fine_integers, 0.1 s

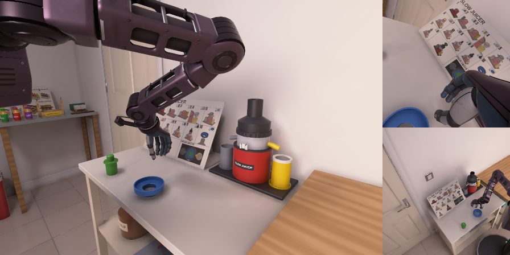R 402 -185 117, 0 0 -100, 100 -8 0, 22, tips 12 22 104, 18 57 105, 3 57 106, -10 57 102, -23 59 92. Base. Camera -184 -457 367, 94 24 -24, 24 -97 -2
40165,-18534,11705,23028,21333,14,2204,1234,2198,10419,1776,5653,10522,345,5670,10560,-1019,5736,10228,-2291,5923,9178,0,0,0

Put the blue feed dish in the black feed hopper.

40069,-18483,8467,22277,22132,24,2228,1253,2243,10429,1775,5706,10520,346,5740,10520,-1021,5732,10230,-2263,5863,9222,2,11,0
